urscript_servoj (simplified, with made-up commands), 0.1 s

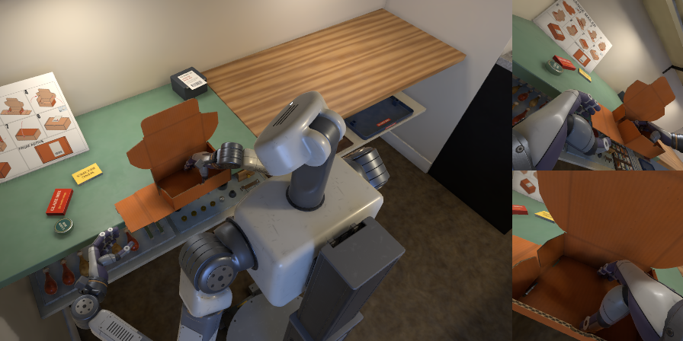R joints 34 15 -53 110 13 -79 65, 518 47 869, 5 34 -94, 100 3 7, 95, tips 15 -9 123, 21 101 125, 4 102 125, -13 103 122, -27 101 104. L joints -22 22 35 103 113 -62 4, 408 353 901, 29 -95 -9, -96 -29 -1, 55, tips 15 -12 125, 21 -82 125, 4 -82 125, -12 -83 122, -28 -85 109. Torso joints 683. Base. Camera -243 343 1873, 51 -38 -77, -57 -82 3
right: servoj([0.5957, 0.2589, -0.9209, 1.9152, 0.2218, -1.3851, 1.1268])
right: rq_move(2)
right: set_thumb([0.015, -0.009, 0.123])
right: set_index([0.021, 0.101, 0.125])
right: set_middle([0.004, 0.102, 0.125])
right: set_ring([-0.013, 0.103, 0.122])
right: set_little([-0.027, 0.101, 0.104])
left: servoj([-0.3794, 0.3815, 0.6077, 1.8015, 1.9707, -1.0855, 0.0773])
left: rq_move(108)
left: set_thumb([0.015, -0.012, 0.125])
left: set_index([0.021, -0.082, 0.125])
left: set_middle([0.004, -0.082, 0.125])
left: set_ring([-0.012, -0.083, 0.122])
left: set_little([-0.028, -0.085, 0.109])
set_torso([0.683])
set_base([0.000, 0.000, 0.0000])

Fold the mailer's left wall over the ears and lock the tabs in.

right: servoj([0.5806, 0.2587, -0.9246, 1.8848, 0.2264, -1.3627, 1.1297])
right: rq_move(42)
right: set_thumb([0.013, -0.004, 0.124])
right: set_middle([0.004, 0.101, 0.125])
right: set_ring([-0.017, 0.097, 0.124])
right: set_little([-0.028, 0.102, 0.104])
left: servoj([-0.3767, 0.2981, 0.6028, 1.7294, 1.9806, -1.0796, -0.0097])
left: set_thumb([0.015, -0.011, 0.125])
left: set_index([0.021, -0.082, 0.126])
set_torso([0.682])
